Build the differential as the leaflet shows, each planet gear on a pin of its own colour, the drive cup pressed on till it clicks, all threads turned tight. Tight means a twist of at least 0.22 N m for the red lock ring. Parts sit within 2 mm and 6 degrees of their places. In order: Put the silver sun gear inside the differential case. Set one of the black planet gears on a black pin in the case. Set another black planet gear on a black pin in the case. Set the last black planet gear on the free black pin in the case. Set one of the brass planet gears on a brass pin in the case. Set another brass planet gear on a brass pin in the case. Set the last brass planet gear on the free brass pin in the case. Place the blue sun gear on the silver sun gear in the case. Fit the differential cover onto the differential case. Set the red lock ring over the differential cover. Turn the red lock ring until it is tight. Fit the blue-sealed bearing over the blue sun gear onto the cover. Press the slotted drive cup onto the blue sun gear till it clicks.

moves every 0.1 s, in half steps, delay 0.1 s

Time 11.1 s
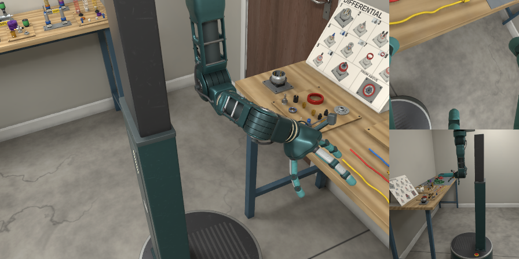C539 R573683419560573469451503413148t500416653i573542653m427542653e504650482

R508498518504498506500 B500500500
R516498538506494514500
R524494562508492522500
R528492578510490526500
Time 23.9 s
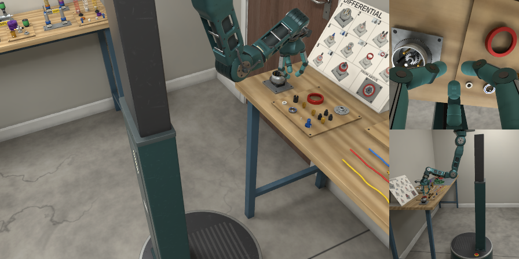C539 R578691556515599501514499401024t500480652i517510653m482510653e520648501

R547510410498472482500
R547512412498470482500
R547514412498470482500
R545514416496472482500
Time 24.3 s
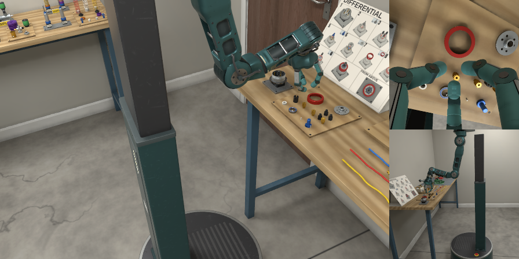C539 R588693538527596505534495406024t500480652i517510653m482510653e518649495

R540516422496472482500
R532518438498470482500
R524518456498472484500
R512510478498482490500
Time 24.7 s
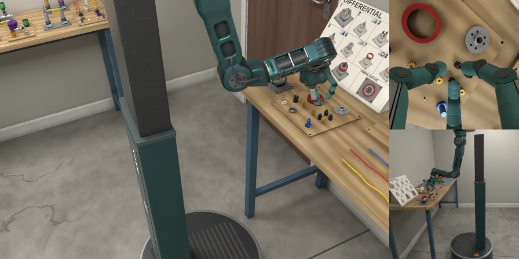C539 R597697522537592511552489415024t500480652i517510653m482510653e520649491

hold
R500500500
hold
Rt500502500i497498499m503498499
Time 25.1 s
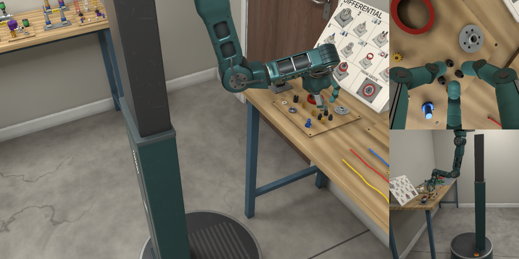C539 R599698519540591513558486420024t500480652i517510653m482510653e520649490

R506502502496500510500t500502499m504498498
R512506504492500522500t500505498i492496496m508495496
R516508506490500528500t500500501i499500500m501500500
R516510506490500530500t500502500i497498499m503498499
